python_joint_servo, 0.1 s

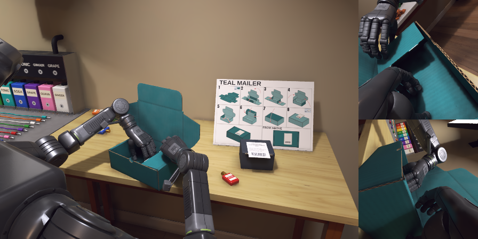R joints 42 18 -32 95 62 -44 -60, 594 -7 76, 69 31 -66, 5 88 46, 54, tips 14 12 124, 21 81 125, 4 81 125, -12 81 122, -28 83 109. L joints 62 17 -29 59 72 -97 -69, 576 144 18, 1 -1 -100, 3 100 -1, 42, tips 16 -18 125, 21 -76 126, 4 -75 125, -13 -76 122, -27 -77 109. Torso joints 262. Base. Camera -130 -514 608, 76 51 -40, 55 -84 -2
right.servo_j([0.725, 0.323, -0.553, 1.655, 1.076, -0.776, -1.055])
right.gripper.move(0.054)
right.move_thumb(0.014, 0.012, 0.124)
right.move_index(0.021, 0.081, 0.125)
right.move_middle(0.004, 0.081, 0.125)
right.move_ring(-0.012, 0.081, 0.122)
right.move_little(-0.028, 0.083, 0.109)
left.servo_j([1.090, 0.304, -0.502, 1.025, 1.253, -1.691, -1.202])
left.gripper.move(0.042)
left.move_thumb(0.016, -0.018, 0.125)
left.move_index(0.021, -0.076, 0.126)
left.move_middle(0.004, -0.075, 0.125)
left.move_ring(-0.013, -0.076, 0.122)
left.move_little(-0.027, -0.077, 0.109)
torso.move(0.262)
base.move(0.000, 0.000, 0.000)

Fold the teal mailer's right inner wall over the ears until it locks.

right.servo_j([0.732, 0.319, -0.555, 1.644, 1.074, -0.785, -1.051])
right.gripper.move(0.051)
right.move_thumb(0.017, 0.014, 0.124)
right.move_index(0.022, 0.080, 0.125)
right.move_ring(-0.012, 0.078, 0.122)
right.move_little(-0.027, 0.081, 0.109)
left.servo_j([1.075, 0.303, -0.498, 1.010, 1.257, -1.679, -1.222])
left.gripper.move(0.040)
left.move_thumb(0.014, -0.021, 0.124)
left.move_middle(0.003, -0.075, 0.125)
